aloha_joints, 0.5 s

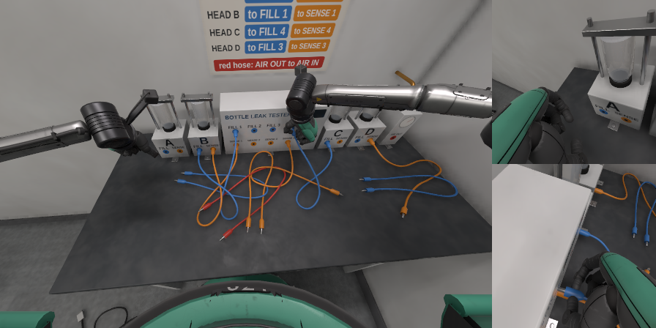R joints 98 38 -106 96 -113 84 -19, 559 -160 955, 35 33 -88, 2 -94 -34, 2, tips 18 34 106, 20 57 108, 7 46 62, -10 43 56, -22 42 51. L joints 86 74 -93 128 42 -84 119, 462 292 978, 21 -16 -96, -58 -82 1, 14, tips 17 -27 107, 17 -67 108, 6 -44 74, -10 -40 66, -21 -39 59. Torso joints 301. Base. Head 0 47. Camera 108 0 1351, 63 0 -78, 0 -100 0
[1.494, 1.298, -1.615, 2.240, 0.734, -1.473, 2.074, 0.14, 0.017, -0.027, 0.107, 0.017, -0.067, 0.108, 0.006, -0.044, 0.074, -0.010, -0.040, 0.066, -0.021, -0.039, 0.059, 1.708, 0.659, -1.842, 1.676, -1.967, 1.459, -0.339, 0.02, 0.018, 0.034, 0.106, 0.020, 0.057, 0.108, 0.007, 0.046, 0.062, -0.010, 0.043, 0.056, -0.022, 0.042, 0.051, 0.301, 0.000, 0.000, 0.000, 0.001, 0.821]

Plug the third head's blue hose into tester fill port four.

[1.494, 1.296, -1.615, 2.237, 0.735, -1.472, 2.074, 0.14, 0.017, -0.026, 0.106, 0.017, -0.067, 0.107, 0.006, -0.044, 0.074, -0.010, -0.040, 0.066, -0.021, -0.039, 0.059, 1.705, 0.648, -1.840, 1.655, -1.966, 1.455, -0.347, 0.00, 0.023, 0.056, 0.092, 0.023, 0.037, 0.093, 0.007, 0.045, 0.061, -0.011, 0.044, 0.055, -0.022, 0.042, 0.051, 0.301, 0.000, 0.000, 0.000, 0.001, 0.820]
